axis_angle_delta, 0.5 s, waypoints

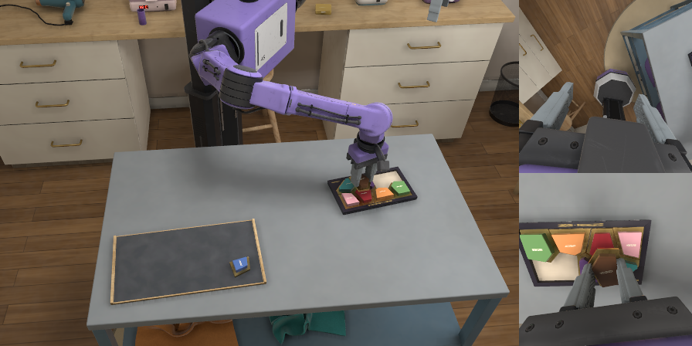R 560 -275 64, 0 0 -100, -57 -82 0, 34. L 551 211 340, 0 0 -100, 1 -100 0, 94. Base. Camera 821 -1256 1078, -36 60 -71, 86 51 0

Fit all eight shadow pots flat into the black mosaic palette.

right position: 3.9 6.7 -1.3; rotation: 0.02 -0.02 -1.00 12.3; gripper: 2.8
left position: 0.0 0.0 0.0; rotation: -0.37 0.93 0.06 0.1
base: 0.0 0.0 0.0
